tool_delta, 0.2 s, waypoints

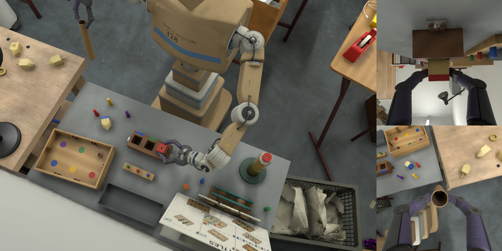R -431 981 849, -23 88 -42, -78 10 62, 28, tips 0 -22 145, 0 22 146. L -91 1226 363, -84 41 36, -39 1 -92, 32, tips 0 24 145, 0 -24 146. Base. Camera 2100, 2 93 36, 100 -2 0

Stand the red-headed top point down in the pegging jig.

R500500500500500500485t500522491i500466484 L509501504500500500485t500479492i500532486 B500500500
